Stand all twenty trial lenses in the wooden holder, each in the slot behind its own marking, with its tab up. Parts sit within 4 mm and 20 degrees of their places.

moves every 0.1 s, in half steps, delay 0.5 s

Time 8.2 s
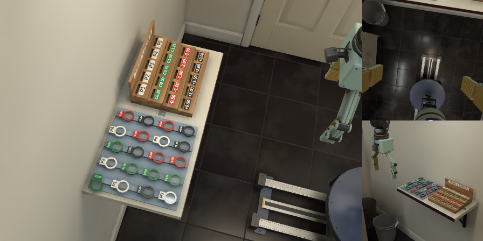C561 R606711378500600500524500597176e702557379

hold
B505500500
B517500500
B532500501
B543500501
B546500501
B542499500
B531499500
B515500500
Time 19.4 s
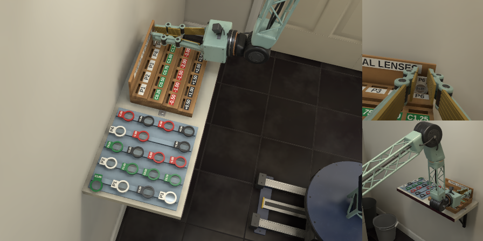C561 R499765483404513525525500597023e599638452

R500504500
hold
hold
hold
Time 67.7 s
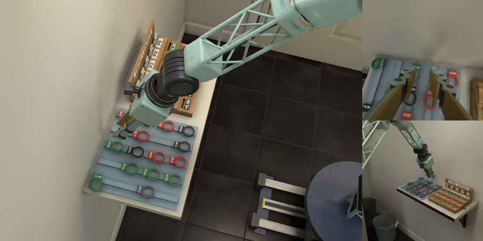C561 R471768387456590502521507598034e597615386

R501502502499500503500
R500498500
hold
R500500500
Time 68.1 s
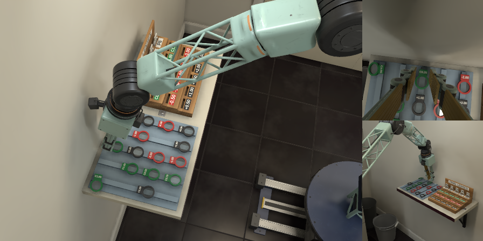C561 R462776385478597506527501596034e584636382

R498508501500498500500
R496520500500496500500
R494526501
R494522501500498500500
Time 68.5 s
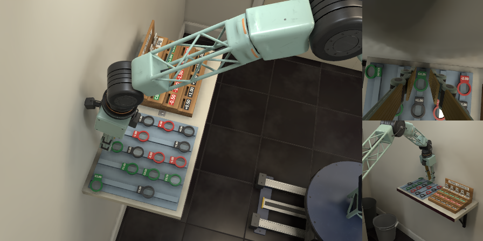C561 R462777385479598506528500596034e583638383

R496516500500498500500
R498510501501498502500
R498504501
hold
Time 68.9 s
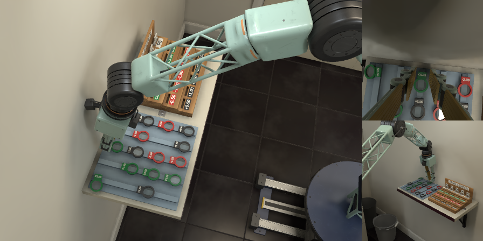C561 R461779385478597506526500596034e583639383

hold
R500500500500500500479
hold
hold
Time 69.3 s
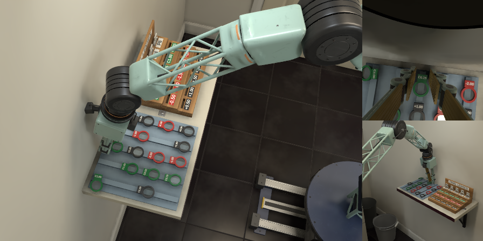C561 R460783385478597506525500597034e581642383

hold
hold
hold
hold
